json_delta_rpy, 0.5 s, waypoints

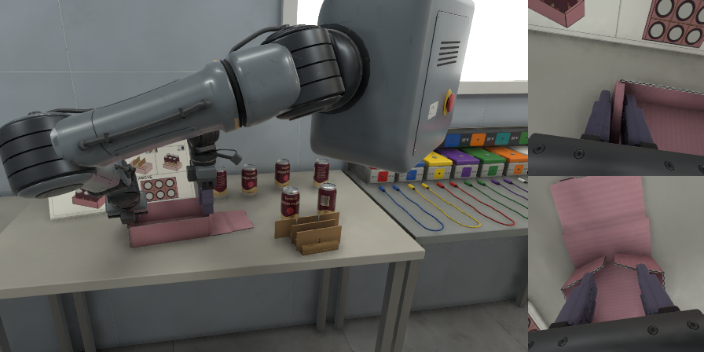R 448 47 67, 0 0 -100, -83 56 1, 53. L 600 187 37, 58 -40 -71, -57 -82 0, 18. Base. Camera -229 675 511, 56 -74 -36, -79 -61 2

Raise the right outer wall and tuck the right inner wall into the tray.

{"right": {"position": {"x": -0.6, "y": -0.9, "z": -2.3}, "rotation": {"roll": 0.0, "pitch": -0.1, "yaw": 0.1}}, "left": {"position": {"x": -0.7, "y": -1.9, "z": -13.5}, "rotation": {"roll": -1.2, "pitch": -1.6, "yaw": 0.0}, "grip": 0.35}}
